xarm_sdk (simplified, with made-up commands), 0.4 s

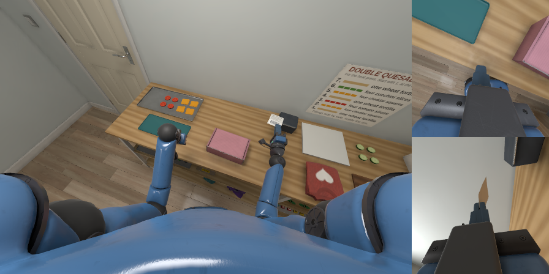R 580 -417 179, 96 -27 4, 3 -4 -100, 0. L 487 139 169, 37 -3 -93, -12 -99 -1, 0. Base. Head 0 57. Camera 100 0 815, 54 0 -84, 0 -100 0
right.set_servo_cartesian([579.7, -416.7, 179.4, -87.8, -1.5, -105.8])
right.set_gripper_position(3)
left.set_servo_cartesian([487.1, 138.6, 169.2, -179.1, -21.8, -7.5])
left.set_gripper_position(0)
base.move(0.0, 0.0, 0.0)
head.move(-0.1, 57.1)

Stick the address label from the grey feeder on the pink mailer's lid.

right.set_servo_cartesian([546.6, -327.7, 184.4, -89.0, 1.2, -106.0])
right.set_gripper_position(0)
left.set_servo_cartesian([486.9, 138.6, 169.3, -179.1, -21.8, -7.5])
